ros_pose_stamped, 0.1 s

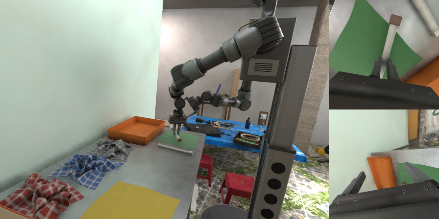R 487 -212 167, 77 0 -64, -64 -6 -77, 110. L 460 14 53, 0 0 -100, 85 52 0, 16. Base. Camera 143 1082 452, 35 -91 -21, -92 -38 8
right_pose: {position: {x: 0.4871, y: -0.2124, z: 0.1675}, orientation: {x: -0.659, y: 0.621, z: -0.309, w: 0.291}}
right_gripper: {position: 0.1100}
left_pose: {position: {x: 0.4601, y: 0.0142, z: 0.0527}, orientation: {x: 0.488, y: 0.873, z: -0.002, w: 0.001}}
left_gripper: {position: 0.0163}
base: {forward: 0.0000, left: 0.0000, turn_left: 0.000}

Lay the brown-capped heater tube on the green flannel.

right_pose: {position: {x: 0.4871, y: -0.2123, z: 0.1676}, orientation: {x: -0.659, y: 0.621, z: -0.309, w: 0.291}}
left_pose: {position: {x: 0.4661, y: 0.0020, z: 0.0529}, orientation: {x: 0.545, y: 0.838, z: 0.000, w: 0.003}}
left_gripper: {position: 0.0149}
